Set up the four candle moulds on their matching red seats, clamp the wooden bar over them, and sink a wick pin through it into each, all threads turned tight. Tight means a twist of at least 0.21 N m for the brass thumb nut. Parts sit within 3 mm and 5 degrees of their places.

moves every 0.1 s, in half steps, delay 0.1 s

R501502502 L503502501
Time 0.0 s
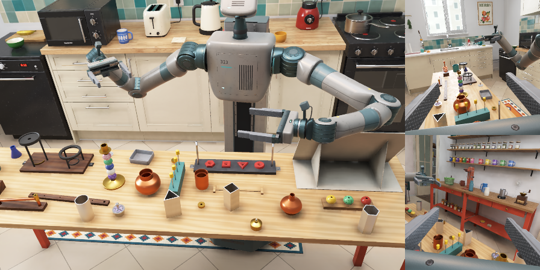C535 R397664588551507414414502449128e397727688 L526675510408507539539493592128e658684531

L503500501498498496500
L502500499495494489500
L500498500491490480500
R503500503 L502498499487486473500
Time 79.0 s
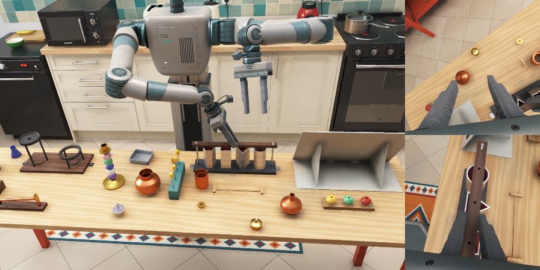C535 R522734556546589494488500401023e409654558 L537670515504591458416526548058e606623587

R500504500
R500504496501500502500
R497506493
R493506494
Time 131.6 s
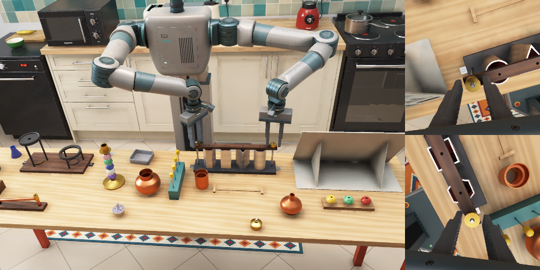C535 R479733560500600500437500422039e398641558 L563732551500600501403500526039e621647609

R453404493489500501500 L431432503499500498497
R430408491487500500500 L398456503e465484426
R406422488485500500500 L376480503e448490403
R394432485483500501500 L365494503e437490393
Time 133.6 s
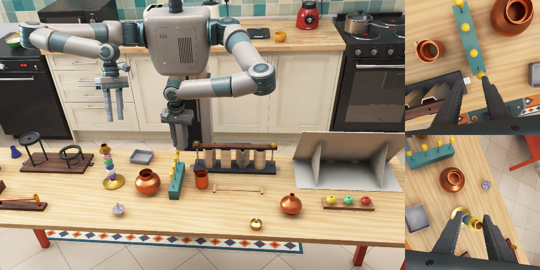C535 R400690548499591458437467430039e321616602 L460730552501600500403501525036e543654547

hold
hold
hold
hold
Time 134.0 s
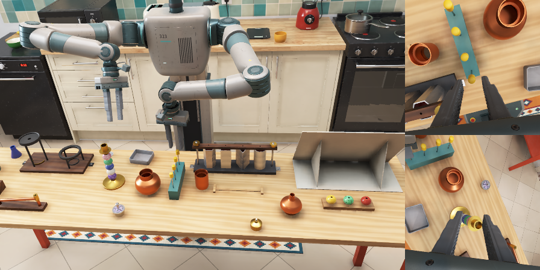C535 R400690548499591458437467430039e321616602 L458731552501600500403501525036e542655546

hold
R505502502 L504502500
hold
R505502502
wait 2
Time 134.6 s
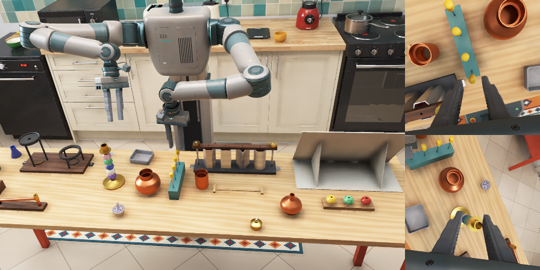C535 R400690548499591458437467430039e321616601 L458731552500600500403500525036e542655547

hold
L503520501500502500500e500500500
L503538501e503510501
L503546501
L503540501
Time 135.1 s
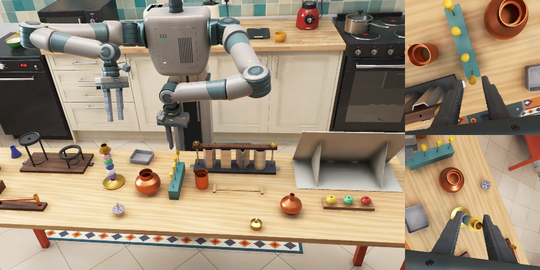C535 R400690548499591458437467430039e321616601 L458735552501600500403500526036e542657547

L503526501
hold
hold
L501502502500500500464
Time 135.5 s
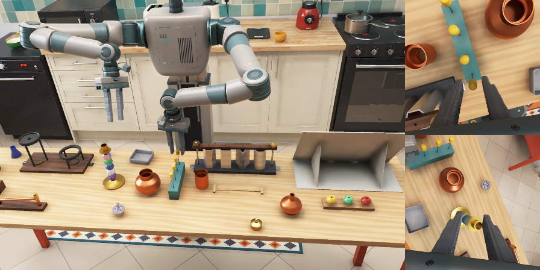C535 R400690548499591458437467430039e321616601 L458739551501600500403501526036e542659547

hold
hold
hold
hold
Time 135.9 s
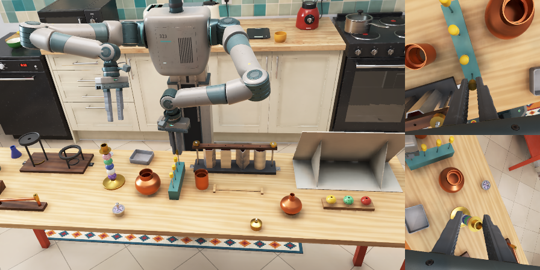C535 R400690548499591458437467430039e321616601 L458739551501600500403501526015e542659547

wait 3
L501480502
L501454502
L503420501
L503396501
L503380501
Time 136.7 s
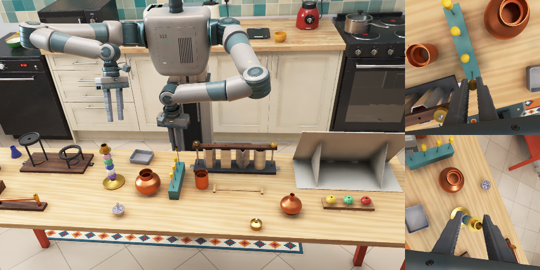C535 R400690548499591458437467430039e321616601 L458729551500600500403500526015e542652546

Re500498500 L508378503e511412499
L537392503
L570412503
L601432504
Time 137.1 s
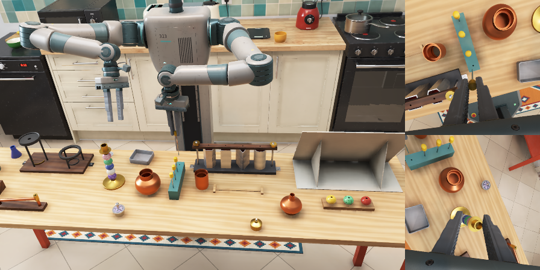C535 R400690548499591458437467430039e321617601 L460711551500600500403500526015e545641546

L616448503
L623458504
L625464504
L625468504
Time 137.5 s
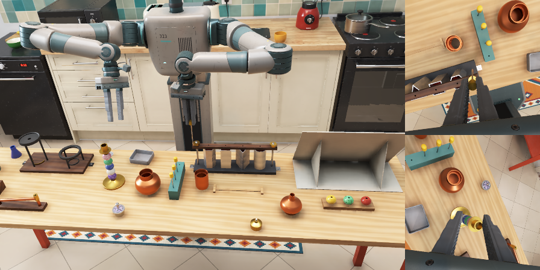C535 R401690548499591458437467430039e321617601 L479700552500600500403500526015e563635552

L625470504e615482568
L626472505e614484575
L626474505e609484582
L628478505
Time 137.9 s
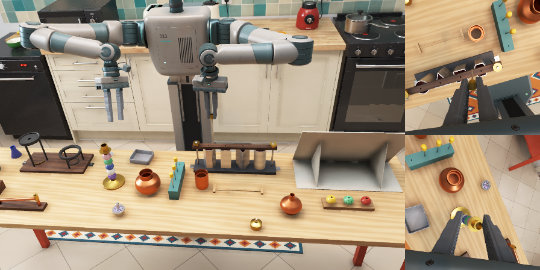C535 R400690548499591458437467430039e321617601 L501694552500600500404500526015e585633564

L628482505
L628486505
L628490505
L630494504
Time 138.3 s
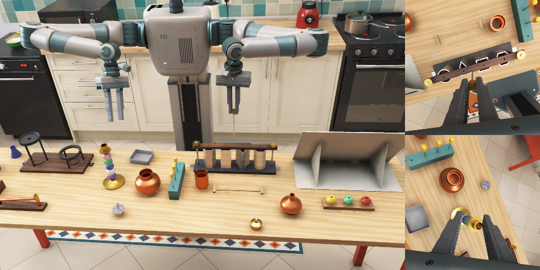C535 R401690548499591458437467430039e321617601 L526690553500600500404500526015e607634585

L623502504e566510595
L598530503e549510577
L568560504
L536570501
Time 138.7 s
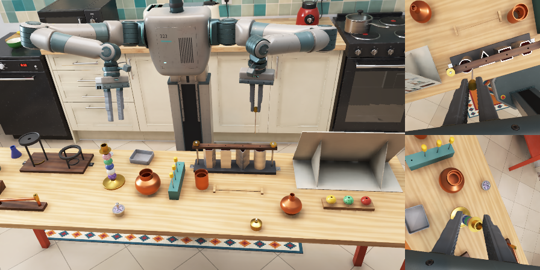C535 R401690548499591458437467430039e321617601 L546692553500600500403500526015e617637601

L513560500
L503538501
R499502503
hold
